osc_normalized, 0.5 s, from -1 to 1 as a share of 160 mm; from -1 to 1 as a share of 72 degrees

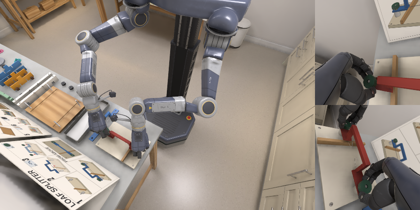R 589 -112 66, 0 0 -100, 69 72 0, 23, tips 16 28 124, 24 66 125, 6 65 124, -10 41 57, -21 41 52. L 589 89 66, 0 0 -100, -83 -56 0, 23, tips 15 -28 124, 24 -66 125, 6 -66 125, -10 -41 58, -21 -41 52. Base. Camera 763 292 847, -48 -27 -84, -50 87 1

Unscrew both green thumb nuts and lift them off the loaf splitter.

[-0.002, 0.005, 0.001, 0.000, 0.000, 0.021, 0.82, -0.015, -0.109, 0.045, 0.005, 0.053, 0.018, 0.001, 0.051, 0.023, 0.000, 0.000, 0.000, 0.000, 0.000, 0.000, 0.000, 0.003, 0.001, -0.001, 0.000, 0.022, 0.82, -0.010, 0.113, 0.045, 0.006, -0.055, 0.019, 0.003, -0.050, 0.025, 0.003, -0.002, -0.003, -0.002, -0.007, -0.006, 0.000, 0.000, 0.000]
